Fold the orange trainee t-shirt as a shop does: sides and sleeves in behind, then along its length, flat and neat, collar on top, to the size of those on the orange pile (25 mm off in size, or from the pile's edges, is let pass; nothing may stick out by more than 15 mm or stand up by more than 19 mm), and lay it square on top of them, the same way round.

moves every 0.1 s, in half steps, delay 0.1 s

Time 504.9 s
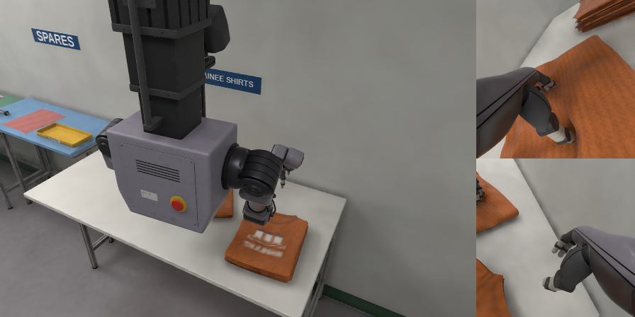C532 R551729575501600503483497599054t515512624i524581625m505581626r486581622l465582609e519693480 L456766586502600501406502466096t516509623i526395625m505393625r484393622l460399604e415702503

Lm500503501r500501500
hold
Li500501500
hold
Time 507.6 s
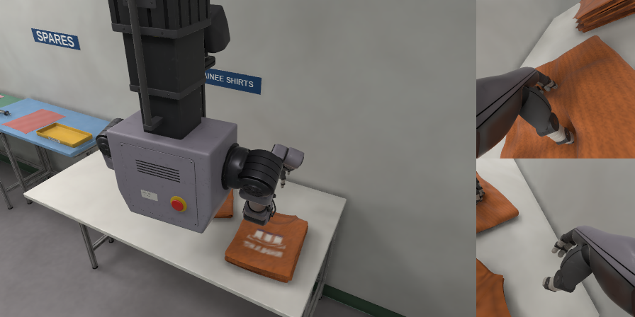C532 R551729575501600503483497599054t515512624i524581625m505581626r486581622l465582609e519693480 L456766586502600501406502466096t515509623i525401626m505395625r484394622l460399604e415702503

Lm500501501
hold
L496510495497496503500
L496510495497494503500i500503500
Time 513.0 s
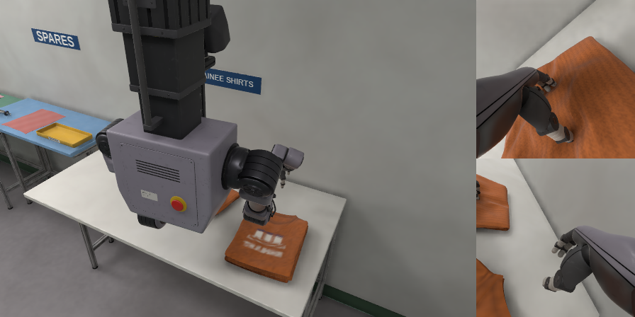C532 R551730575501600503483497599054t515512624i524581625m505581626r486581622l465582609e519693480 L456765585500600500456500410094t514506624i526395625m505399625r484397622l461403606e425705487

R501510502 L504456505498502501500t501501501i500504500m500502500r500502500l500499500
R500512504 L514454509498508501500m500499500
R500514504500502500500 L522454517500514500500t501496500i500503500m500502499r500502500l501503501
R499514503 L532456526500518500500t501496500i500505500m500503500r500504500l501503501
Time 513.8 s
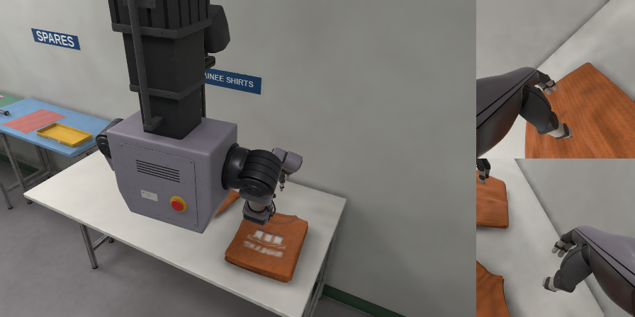C532 R551735576501600503486498599054t515512624i524581625m505581626r486581622l465582609e519693481 L466747593500600499439500421078t515500625i525407626m505407625r485408622l463408608e431701498

R499512503500502500500 L545480527502518499500t500490500i500505500m500505500r500504500l501506501
R499512503 L544482525502516499500t500497500i500505500m500505500r500504500l501504500
R497510503500502500500l500499500 L546486523502514499500t500497500i500505500m500505500l501504500
R498508505 L543490522500514500500t500498500i500505500m500505500r500505500
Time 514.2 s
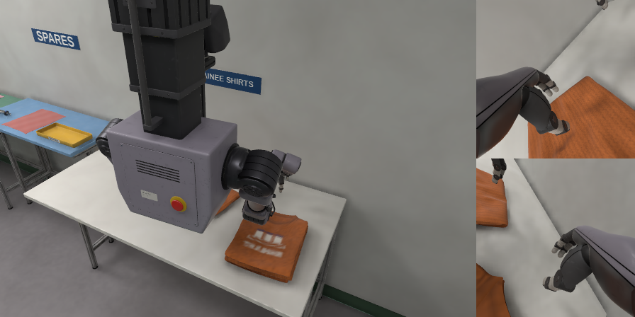C532 R550738577501600502487498599053t515513624i524581625m505580626r486581622l465582609e518693481 L476743599501600501429501430064t515492625i524413625m505413625r486414622l464416610e437697506

R497508503 L539492521500512500500i500505500m500505500r500505500l501503500
R499506503 L533494519502510499500t500497500i500505500m500505500
R500504500 L526498511t500497500m500503500l500501500
R500502500500502500500 L513500506500504500500t500495500i500503500
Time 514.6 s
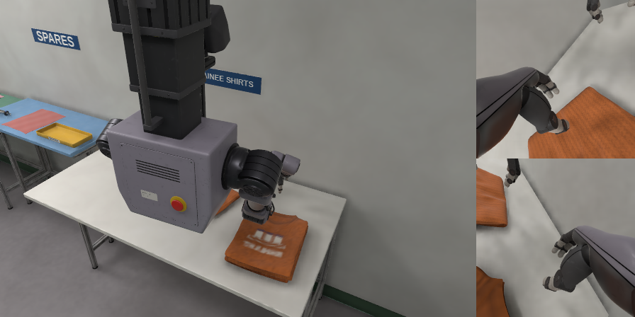C532 R550739578501600503487498599053t515513624i524581625m505580626r486581622l465581609e518692481 L484741603501600501423501436055t515489625i524419625m505419626r486419622l465420610e441693512

L503500501t500501500i500501500
Lt500499500
L500500500i500499500
hold
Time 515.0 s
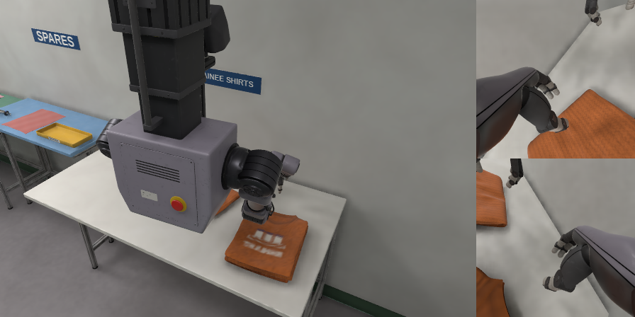C532 R550739578501600503488498599053t515513624i524581625m505580626r486581622l465581609e518692481 L485741603500600501422501437052t515487625i523420625m505419626r486419622l465419610e441692513

B497505498
B492512495
B487521491
B483528488
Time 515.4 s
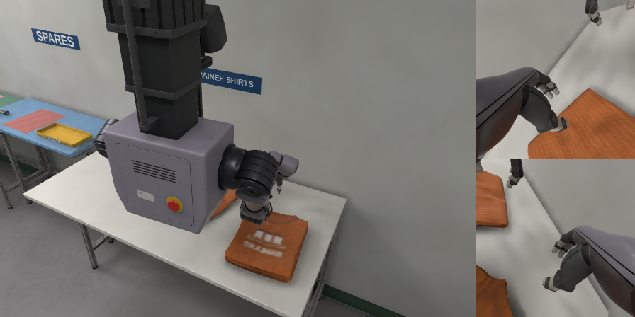C532 R546739575501600503489498599053t515513624i524581625m505580626r486581622l465581609e513692479 L482741602501600501422501438052t515487625i524420625m505419626r486419622l465419610e437692512

B479534485
B476539483
B472545481
B470549479
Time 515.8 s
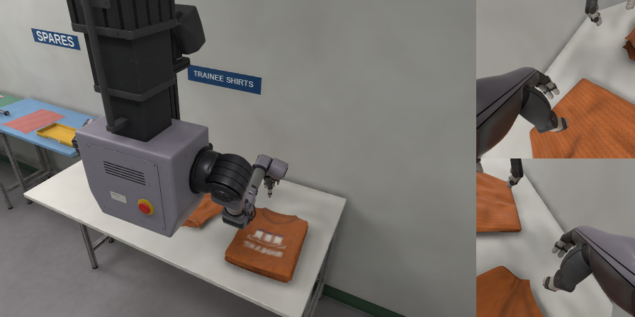C532 R534739568501600503495498600053t515513624i524581625m505580626r486581622l465581609e495692473 L470741597500600501419501442052t515487625i524420625m505419626r486419622l465419610e421692510

B468553477
B466556476
B464560474
B463561473
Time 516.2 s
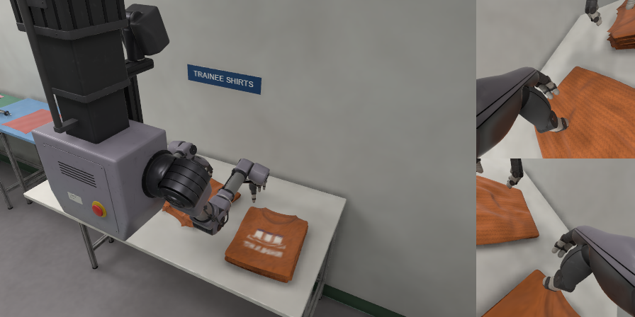C532 R514739558501600502502498600053t515513624i524581625m505580626r486581622l465581609e470692466 L454741592501600501415501448052t515487625i524420625m505419626r486419622l465419610e398692508

B463561474
B465559475
B465558475
B466557475
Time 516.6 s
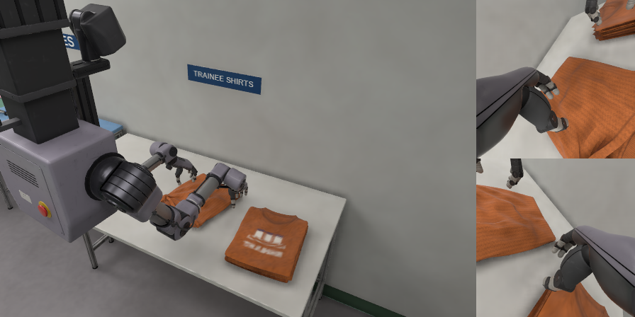C532 R493739548502600502510497599053t515513624i524581625m505580626r486581622l465581609e441693461 L435741587501600501411501455052t515487625i524420625m505419626r486419622l465419610e373692508

B468552478
B471548479
B474543481
B477537484
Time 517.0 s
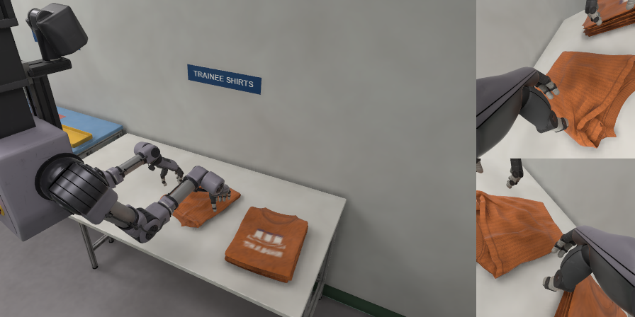C532 R475739542502600502516498599053t515513624i524581625m505580626r486581622l465581609e418693458 L419741585501600501408501461052t515487625i524420625m505419626r486419622l465419610e353692510

B480531487
B484525489
B489518492
B494511495
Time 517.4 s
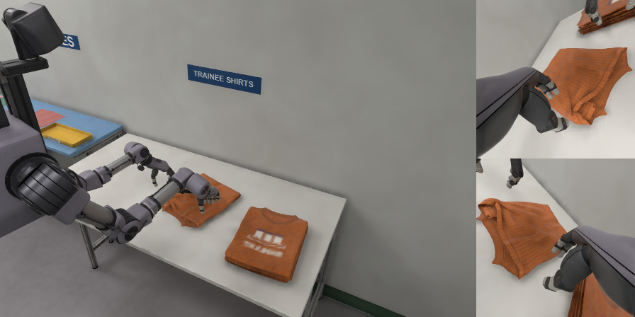C532 R464739539502600502519498598053t515513624i524581625m505580626r486581622l465581609e405693457 L411741584501600501407501464052t515487625i524420625m505419626r486419622l465419610e342692511

hold
hold
hold
hold
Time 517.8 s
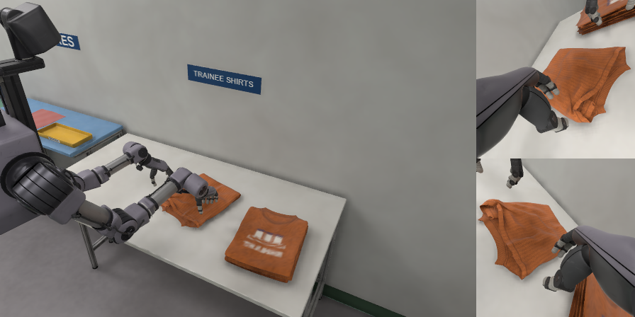C532 R465739539502600502520498598053t515513624i524581625m505580626r486581622l465581609e404692458 L411741584501600501407501464052t515487625i524420625m505419626r486419622l465419610e341692511

hold
hold
hold
B499503500
B497510500
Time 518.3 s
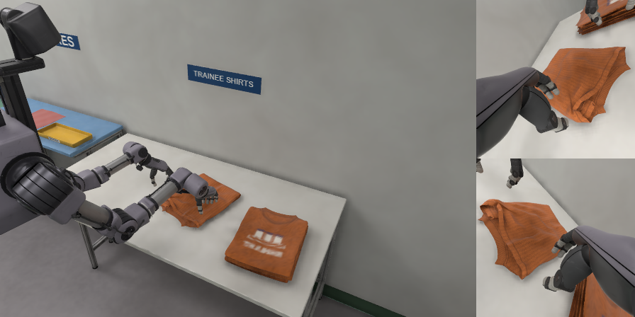C532 R464739539502600502520498598053t515513624i524581625m505580626r486581622l465581609e404692458 L410741584501600501407501464052t515487625i524420625m505419626r486419622l465419610e341692511

B496513500
hold
hold
hold
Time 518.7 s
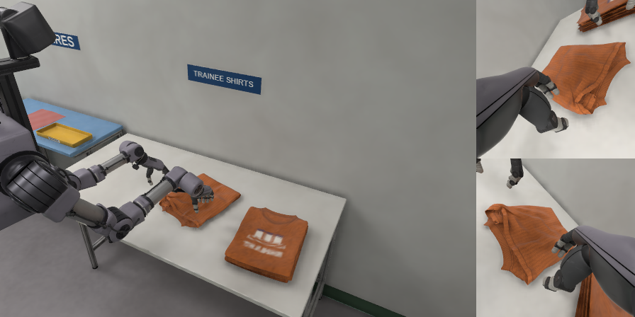C532 R460739541502600502520498598053t515513624i524581625m505580626r486581622l465581609e400692459 L406741585501600501407501464052t515487625i524420625m505419626r486419622l465419610e337692513

hold
hold
hold
hold
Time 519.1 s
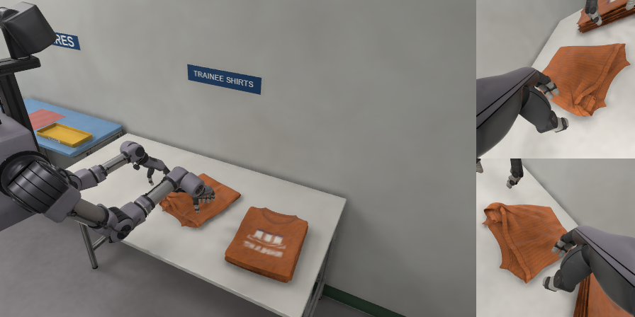C532 R461739541502600502520498598053t515513624i524581625m505580626r486581622l465581609e401692459 L407741585501600501407501464052t515487625i524420625m505419626r486419622l465419610e337692513

hold
hold
R491506502m500501500r500501500l500501500 L505504493502500499500t500502500i500499500m500499500r500499500l500498500
R483512504502500499500t500499500i500501500 L510508484503500497500i500498500m500498500r500498500
R477520506503498497500l500501500 L513514479503502497500t500503500i500497500m500497500r500497500l499497500
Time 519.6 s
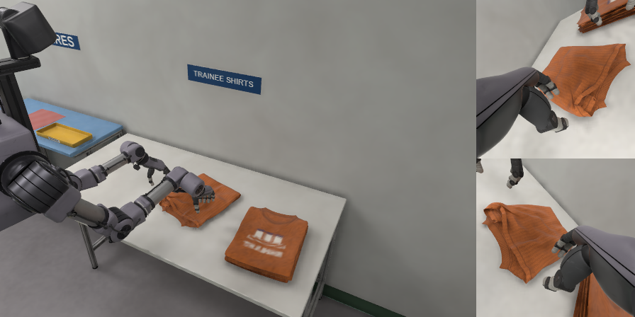C532 R460740541502600502520497598053t515513624i524581625m505581626r486581622l465581609e399693459 L408741584501600501407502464053t515487625i524419625m505419626r486419622l465418610e338693511

R472526507503498497500i500501500m500501500r500501500l500501500 L515520477503502497500t500501500i500499500m500499500r500499500l500499500
R475528508503498497500t500499500r500501500 L513524479505500496500t500503500i500497500m500497500r500497500l499497500
R477532506503498497500 L510526481505500496500l500498500
R481534505 L509532482503502497500
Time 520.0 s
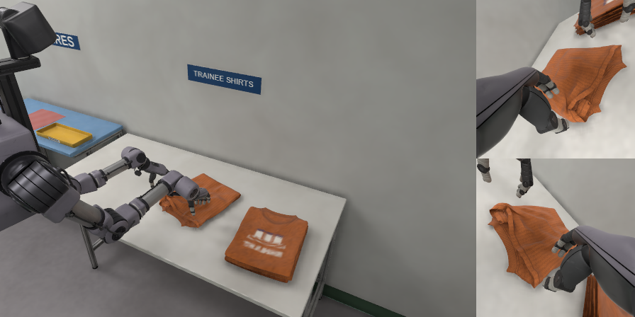C532 R454745543504600505518495598055t515512624i524582625m505582626r486582622l465582609e395694459 L411746580504600504407505465058t515490625i524416625m505416625r486416622l464415610e338694506

R485536504502498499500 L508534488
R491536502 L505534493502502499500
R493536501502498499500 L502534496
R496532501 L500534497
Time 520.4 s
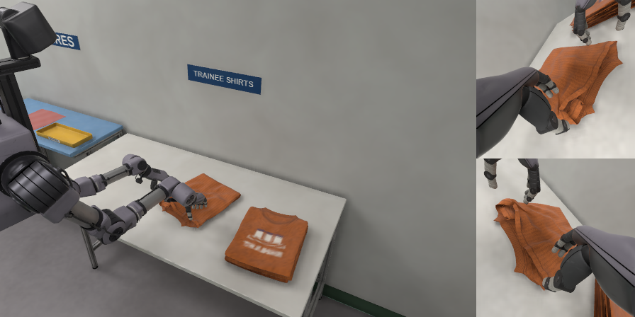C532 R452753543505600506517494598055t515512624i524582625m505582625r486582622l465582609e394694458 L412753578505600506406507466061t515491625i524415625m505415625r486415622l464414610e338694506

R498526501 L500526497
R500514500 L500514500
hold
hold
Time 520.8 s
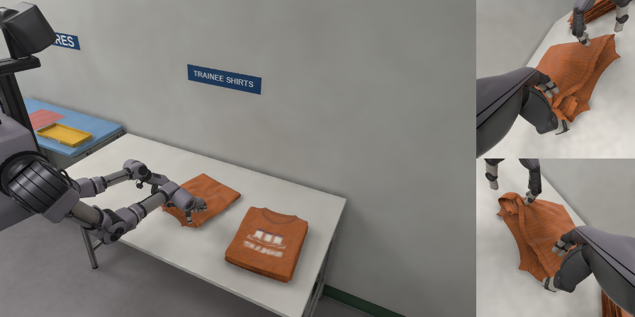C532 R451758543505600506516493598055t515512624i524582625m505582625r486582622l465582609e394694458 L412758577505600506406507466061t515491625i524415625m505415625r486415622l464414610e338694507

hold
R500502500 L502502499t500501500i500499500m500499500r500499500
R500510500 L502510499
R500516500 L500518500
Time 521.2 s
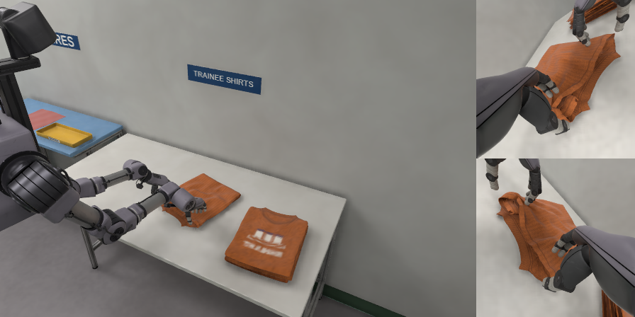C532 R451759543505600506516493598055t515512624i524582625m505582625r486582622l465582609e395694458 L412759577505600506406506466062t515492625i524415625m505414625r486414622l464414610e338694507

R501518502 L498520501
R501520502 L500522500
R500518500 L501518502
R502518499 L500518500
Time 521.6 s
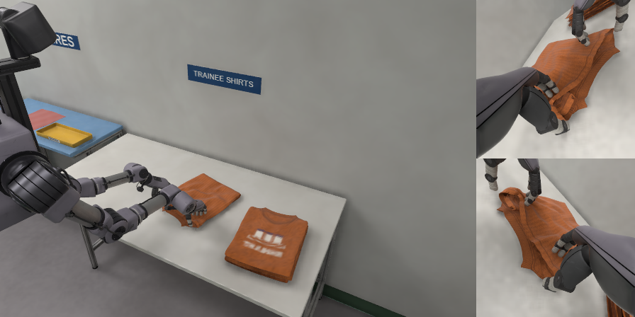C532 R451763544505600506516493598055t515512624i524582625m505582625r486582622l465582609e396694459 L412763577505600506406506466063t515492625i524414625m505414625r486414622l464414610e339693508

R500516500 L500516500
R500514500 L500514500
R500512500 L500510503
R500512500 L500510500
